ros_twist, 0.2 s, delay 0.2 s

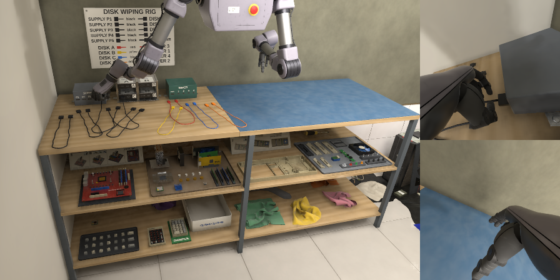R 321 -321 188, 0 0 -100, 94 -34 0, 96, tips 15 -12 123, 26 105 124, 5 106 125, -16 106 122, -40 102 103. L 368 613 38, 21 4 -98, 31 -95 3, 5, tips 16 -32 108, 22 -61 110, 5 -43 74, -11 -40 66, -27 -37 59. Base. Camera -1450 554 736, 84 -27 -47, -29 -96 3

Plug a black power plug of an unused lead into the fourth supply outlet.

right_twist: {linear: {x: 0.000, y: 0.000, z: 0.000}, angular: {x: 0.00, y: 0.00, z: 0.00}}
right_gripper: {position: 0.096}
right_thumb: {thumb_x: 0.000, thumb_y: 0.000, thumb_z: 0.000}
right_index: {index_x: 0.000, index_y: 0.000, index_z: 0.000}
right_middle: {middle_x: 0.000, middle_y: 0.000, middle_z: 0.000}
right_ring: {ring_x: 0.000, ring_y: 0.000, ring_z: 0.000}
right_little: {little_x: 0.000, little_y: 0.000, little_z: 0.000}
left_twist: {linear: {x: -0.122, y: -0.150, z: -0.013}, angular: {x: 0.03, y: 0.04, z: -0.60}}
left_gripper: {position: 0.004}
left_thumb: {thumb_x: 0.000, thumb_y: 0.000, thumb_z: 0.000}
left_index: {index_x: 0.000, index_y: 0.000, index_z: 0.000}
left_middle: {middle_x: 0.000, middle_y: 0.000, middle_z: 0.000}
left_ring: {ring_x: 0.000, ring_y: 0.000, ring_z: 0.000}
left_little: {little_x: 0.000, little_y: 0.000, little_z: 0.000}
cmd_vel: {linear: {x: 0.000, y: 0.000}, angular: {z: 0.00}}
